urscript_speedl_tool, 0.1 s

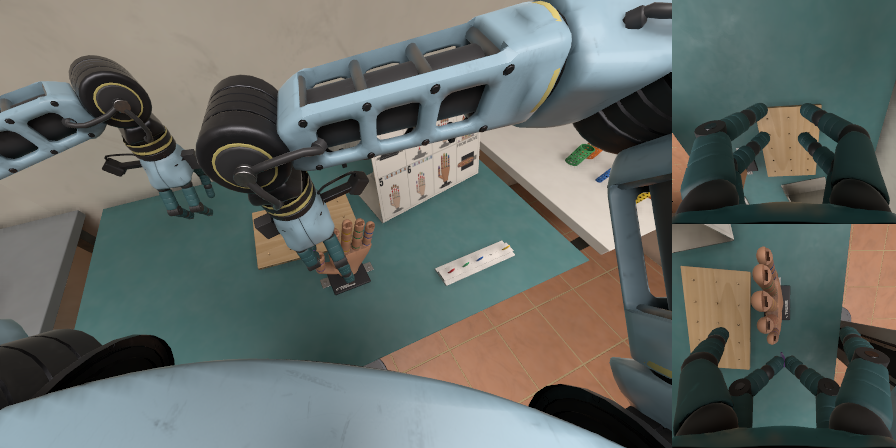R -21 326 174, 21 97 8, 36 -1 -93, 112, tips 19 -66 131, 19 66 131, -19 8 131, -19 -7 130. L -285 366 297, 0 100 0, -21 0 98, 33, tips 19 24 131, 19 -25 131, -19 -24 131, -19 24 131. Base. Camera 566, 0 83 55, 100 0 0

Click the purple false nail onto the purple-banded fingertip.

speedl(in_tool([-0.012, 0.007, 0.078, 0.00, 0.00, 0.00]), a=5) # right
rq_move(0) # right
set_thumb([0.000, 0.000, 0.000]) # right
set_index([0.000, 0.000, 0.000]) # right
set_middle([0.000, 0.000, 0.000]) # right
set_ring([0.000, 0.000, 0.000]) # right
speedl(in_tool([0.000, 0.000, 0.000, 0.00, 0.00, 0.00]), a=5) # left
rq_move(181) # left
set_thumb([0.000, 0.000, 0.000]) # left
set_index([0.000, 0.000, 0.000]) # left
set_middle([0.000, 0.000, 0.000]) # left
set_ring([0.000, 0.000, 0.000]) # left
set_base([0.000, 0.000, 0.00])
